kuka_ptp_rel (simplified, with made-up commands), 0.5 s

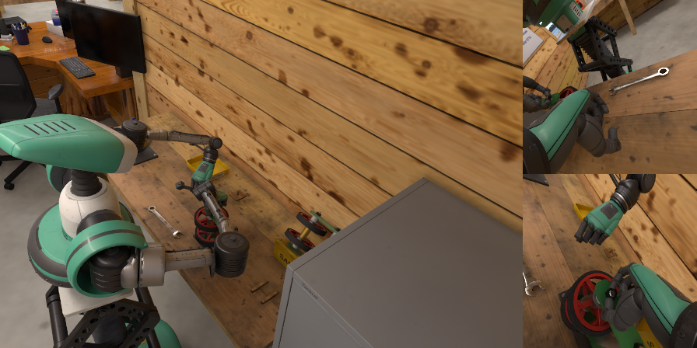R joints 85 17 -97 101 53 -57 51, 431 123 174, -1 0 -100, 72 69 -1, 5, tips 17 32 106, 19 61 107, 6 43 69, -10 40 61, -21 40 55. L joints 77 48 -88 63 113 -100 -130, 456 318 122, 0 1 -100, 81 58 0, 17, tips 17 -24 107, 17 -70 108, 7 -43 74, -10 -40 66, -21 -39 60. Torso joints 317. Base. Camera 6 -877 1218, 42 67 -62, 87 -49 7

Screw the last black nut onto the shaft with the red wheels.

R: PTP_REL {A1 -4.85, A2 -17.25, A3 3.52, A4 -10.83, A5 -8.11, A6 -40.22, A7 51.69}
R: GRIP(0.0)
R: SET_thumb({thumb_x -0.2, thumb_y -4.1, thumb_z 1.9})
R: SET_index({index_x -1.5, index_y 3.4, index_z 2.4})
R: SET_middle({middle_x 0.0, middle_y 0.1, middle_z -4.6})
R: SET_ring({ring_x 0.1, ring_y 0.4, ring_z -2.9})
R: SET_little({little_x -0.7, little_y 1.1, little_z -2.7})
L: PTP_REL {A1 0.07, A2 -0.06, A3 0.02, A4 -0.11, A5 0.01, A6 -0.10, A7 -0.02}
